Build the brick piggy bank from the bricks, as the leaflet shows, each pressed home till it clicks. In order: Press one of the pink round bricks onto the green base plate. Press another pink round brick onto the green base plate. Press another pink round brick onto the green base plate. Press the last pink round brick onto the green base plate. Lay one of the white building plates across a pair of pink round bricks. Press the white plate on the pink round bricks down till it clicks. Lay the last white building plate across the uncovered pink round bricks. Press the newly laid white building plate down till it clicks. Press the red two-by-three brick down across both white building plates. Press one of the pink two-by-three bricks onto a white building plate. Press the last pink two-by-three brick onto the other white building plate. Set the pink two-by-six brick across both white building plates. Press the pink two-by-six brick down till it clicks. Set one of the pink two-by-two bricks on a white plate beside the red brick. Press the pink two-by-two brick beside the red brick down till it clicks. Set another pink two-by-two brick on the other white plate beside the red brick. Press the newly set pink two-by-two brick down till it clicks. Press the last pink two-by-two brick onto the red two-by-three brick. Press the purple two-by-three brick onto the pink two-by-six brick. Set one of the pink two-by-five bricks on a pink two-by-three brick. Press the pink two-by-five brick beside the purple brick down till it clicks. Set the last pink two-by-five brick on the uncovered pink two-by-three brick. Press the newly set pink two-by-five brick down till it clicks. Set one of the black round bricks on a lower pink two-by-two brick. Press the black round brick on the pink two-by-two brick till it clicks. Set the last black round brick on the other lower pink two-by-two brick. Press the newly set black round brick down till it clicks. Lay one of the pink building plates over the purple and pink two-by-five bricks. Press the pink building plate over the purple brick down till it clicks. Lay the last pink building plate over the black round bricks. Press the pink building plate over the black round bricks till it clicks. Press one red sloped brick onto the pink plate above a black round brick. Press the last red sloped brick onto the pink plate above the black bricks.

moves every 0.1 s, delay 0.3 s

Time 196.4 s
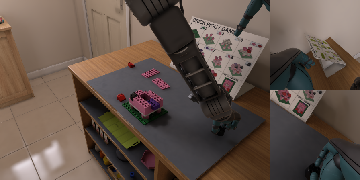C535 R574636384503600502587496549007t518531607i518562608m506543567r490540560e502517361 L576550378500600501439499579096t515512623i521394624m504394625r487393622e628512459

R459477534501526500500e430522498
R454488537500527499500m500501498r500501499e433532511
R453494537500527500500
R453498537500527500500
R452500537500527500500e459529529
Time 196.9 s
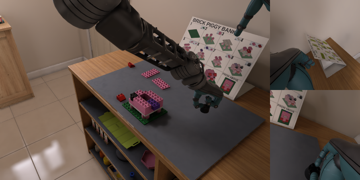C535 R555621399503600500600497504007t518531607i518562608m506544564r490542557e469521355 L576550378500600501439499579096t515512623i521394624m504394625r487393622e628512459

R452501538500527500500e467526529
R453500537500526500500e473525531
R452501537499526500500e477523532
R453501536499526500500e481522534
R458501533500524500500e484519533
